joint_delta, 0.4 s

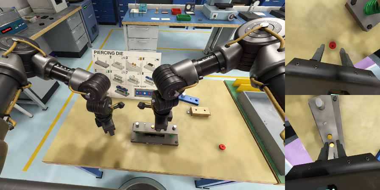R joints 101 4 -111 118 -67 -1 112, 396 -49 104, 1 0 -100, 100 0 1, 25. L joints 94 26 -117 127 -67 -12 128, 389 191 53, 0 0 -100, -87 -50 0, 50. Torso joints 786. Base. Camera 128 6 629, 66 5 -75, 8 -100 0

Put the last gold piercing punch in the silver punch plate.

R527517517483492542480501 L500500500499500501500500 B500500500
